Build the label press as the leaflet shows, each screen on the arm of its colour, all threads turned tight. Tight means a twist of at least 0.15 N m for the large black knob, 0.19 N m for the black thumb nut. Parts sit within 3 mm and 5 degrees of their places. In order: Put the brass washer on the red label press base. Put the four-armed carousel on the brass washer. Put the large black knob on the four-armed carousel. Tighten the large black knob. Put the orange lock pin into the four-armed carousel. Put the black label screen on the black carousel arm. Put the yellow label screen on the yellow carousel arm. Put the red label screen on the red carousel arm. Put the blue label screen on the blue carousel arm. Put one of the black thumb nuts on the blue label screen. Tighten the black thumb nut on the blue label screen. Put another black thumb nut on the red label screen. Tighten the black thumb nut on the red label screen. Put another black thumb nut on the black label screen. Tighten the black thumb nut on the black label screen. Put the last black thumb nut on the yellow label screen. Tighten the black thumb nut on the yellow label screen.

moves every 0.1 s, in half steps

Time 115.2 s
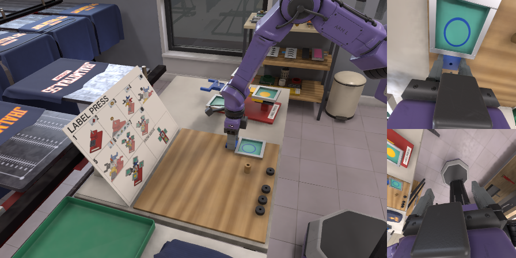C536 R653580515500600500593500536094e736536529 L530671455500600500468500405039e562542434

L500468500500498500500
L500440503500486500500
L501416508500470500500
L499392520500446500500
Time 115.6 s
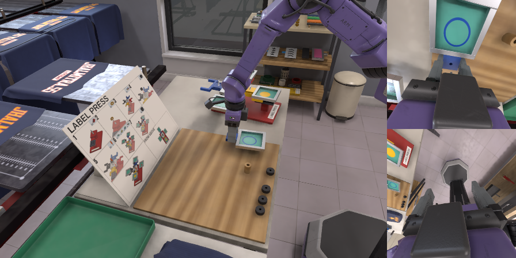C536 R653580515500600500593500536094e736536529 L530661456500600500478500402039e566536432

L497382534500424500500
L494384556498404499500
L494396574498394499500e568454571
L491416593500390500500e559474591
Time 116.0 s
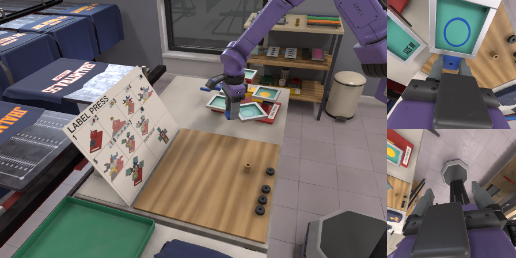C536 R654580515500600500593500536094e736536529 L529642465500600500534500406039e577525439

L491436603500388500500
L490452610501386498500
L490464613501384498500
L490472613501384498500
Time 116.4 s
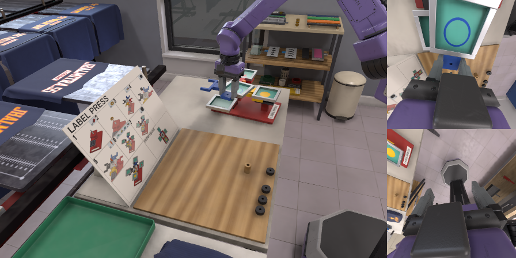C536 R653580515500600500593500536094e736536529 L527633484500600500586500448039e585524455

L489478614500384500500
L487486616502384501500
L489492617502384501500e519558582
L489500620503384500500e513568577
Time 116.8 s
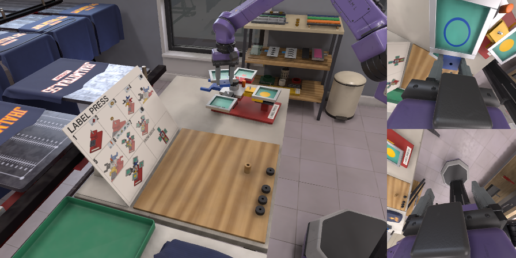C536 R653580515500600500593500536094e736536529 L525631504500600499599500515039e590532470

L488506621503386500500
L487512626503390500500
L485518627502394501500
L486526620502406501500
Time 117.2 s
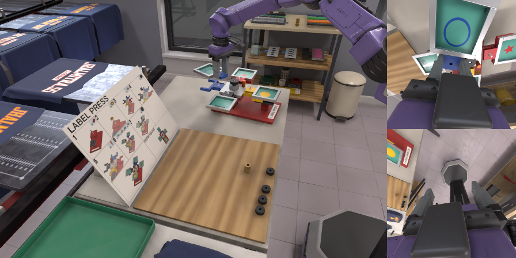C536 R653580515500600500593500536094e736536529 L522633525500600499570500572039e589547482

L489534604502420501500
L491540572502446501500
L493540539502468501500
L494532513503486500500
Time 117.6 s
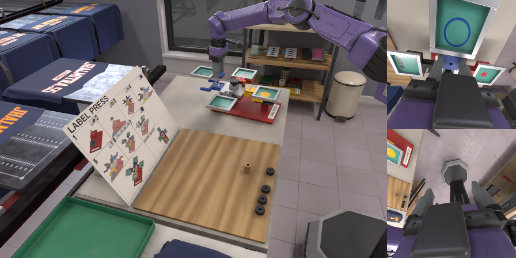C536 R653580516500600500593500536094e736536529 L521640537500600499544501590039e584563485

L496520502
L498510499
hold
hold
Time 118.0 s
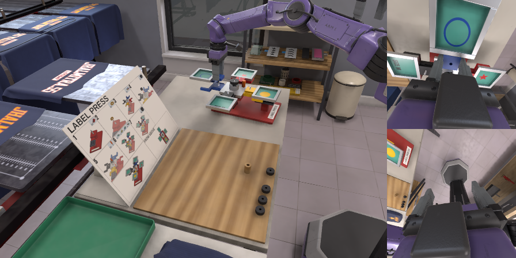C536 R653580515500600500593500536094e736536529 L521642537500600500543499590039e583565485

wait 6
L500500500
L500502500
L500504500
L500508500
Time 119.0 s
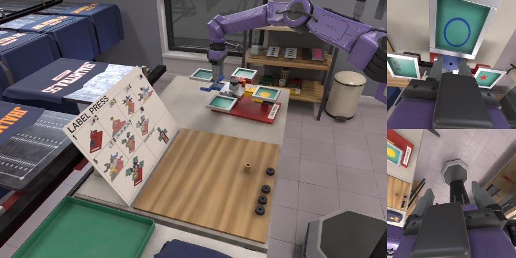C536 R653580515500600500593500536094e736536529 L521643537500600500543500590039e583565485

L500510500
L500512500
L500512500
L500512500
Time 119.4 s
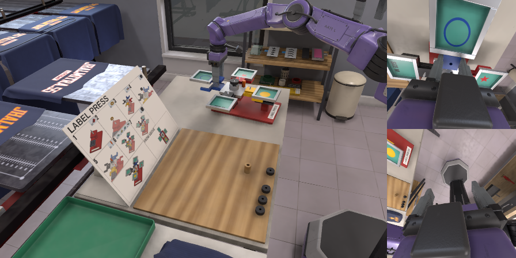C536 R653580515500600500593500536094e736536529 L521645537500600500543500590039e583567485

L500514500
L500514500
L500514500
L500512500
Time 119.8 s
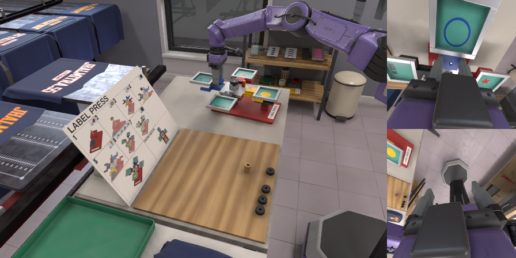C536 R653580515500600500593500536094e736536529 L521647537500600500543500590039e582568485

L500512500
L500512500
L501512498
L500512500
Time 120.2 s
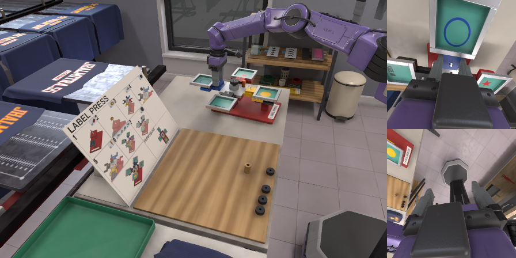C536 R653580515500600500593500536094e736536529 L521650537500600500543500590039e582570485

L500510500
hold
L500508500500500500500
L500500500
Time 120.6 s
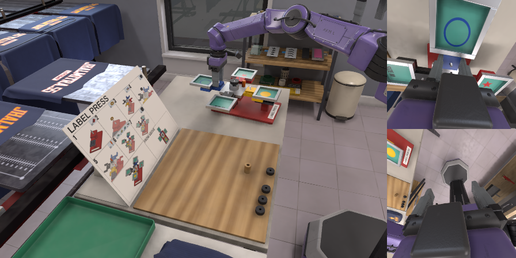C536 R654580515500600500593500536094e736536529 L521650537500600500543500590039e582571485

hold
hold
hold
hold
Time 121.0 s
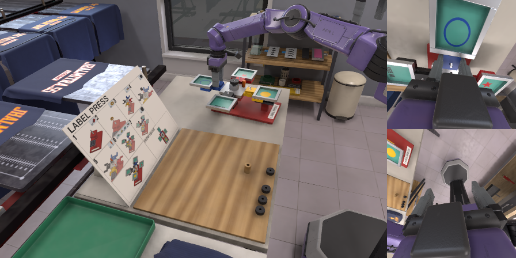C536 R653580515500600500593500536094e736536529 L521650537500600500543500590039e582570485

hold
L500500500500500500511
hold
hold
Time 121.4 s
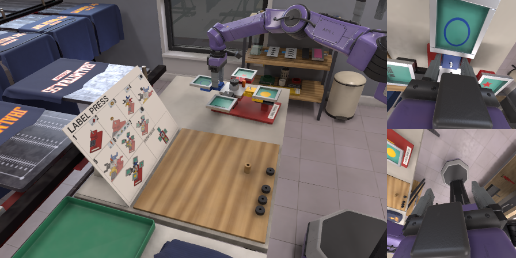C536 R653580515500600500593500536094e736536529 L521650537500600500543500590050e582570485

hold
L500494500
L500482500
L501460498
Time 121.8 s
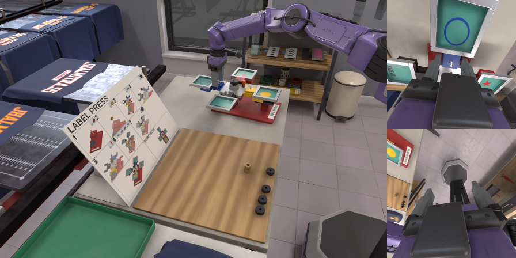C536 R653580515500600500593500536094e736536529 L521649537500600500543500590050e582570485

L502434494
L508422475500496500490
L519430438500490500500
L532456398500484500500
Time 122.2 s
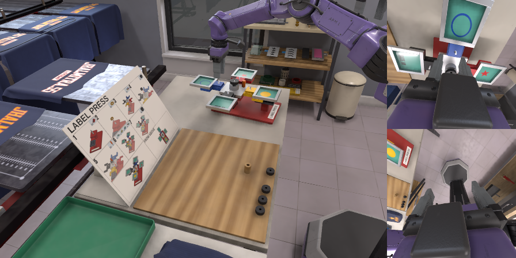C536 R653580515500600500593500536094e736536529 L523637532500600501540500592040e585558485

L538488369500480500500e563388483
L542512356497478500500
L543526352497478500500
L543530352497476500500
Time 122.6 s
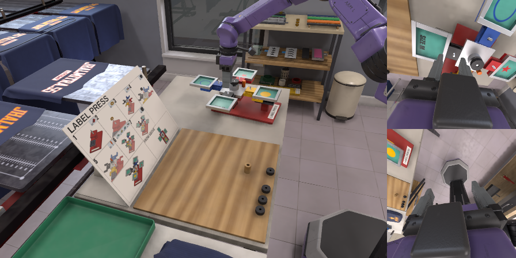C536 R654580515500600500593500536094e736536529 L530639508500600501529500596040e595540481

L544532351498474499500e523448470
L544532351498472499500e513458469
L544532351498472499500e505462467
L543530352500472500500e494466464
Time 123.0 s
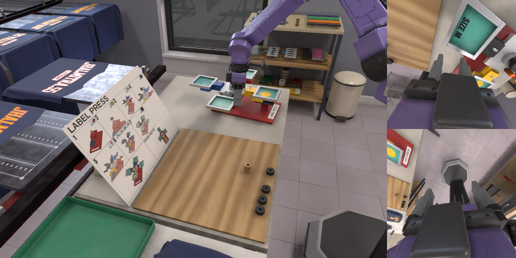C536 R654580515500600500593500536094e736536529 L537644483500600501513499599040e598532475

L544530353500472500500e486468459
L544530353498472499500
L544530353497472500500
L543530352497474500500
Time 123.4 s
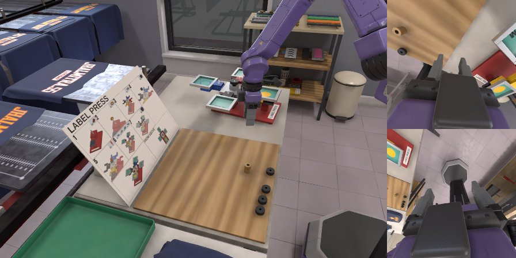C536 R653580515500600500593500536094e736536529 L545649457500600501496499600040e594526467

L541532354497474500500
L541532354498476499500
L543530355498478499500e442492402
L541534364500480500500e444498394
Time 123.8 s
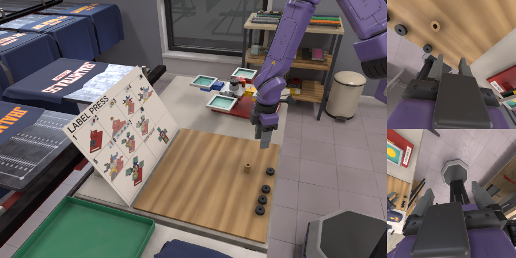C536 R653580515500600500593500536094e736536529 L552655433500600501482499598040e585524452

L534540381499484502500e444510394
L527546410499488502500
L516546445
L507538474498496499500
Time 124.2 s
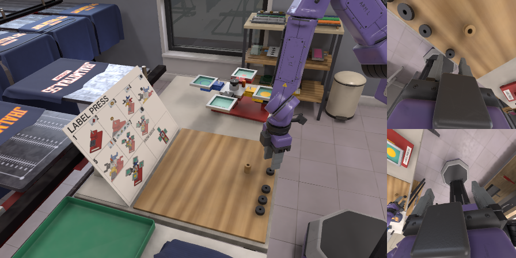C536 R653580515500600500593500536094e736536529 L557662418500600501476499597040e575526434

L499526492
L498516499
L499508502499500502500
hold
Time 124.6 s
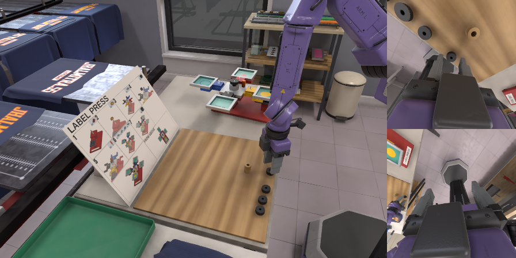C536 R653580515500600500593500536094e736536529 L557665418500600500475500597040e572529431

hold
L500500500
hold
hold
L500512500
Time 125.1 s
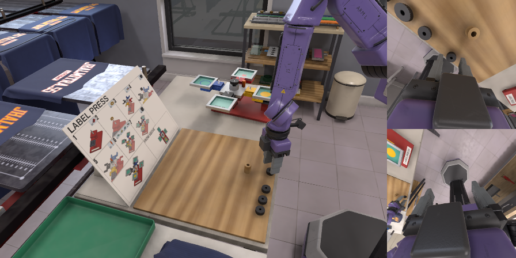C536 R653580515500600500593500536094e736536529 L557665418500600500475500597040e572529430

L500524500
L500532500
L500530500
L500522500
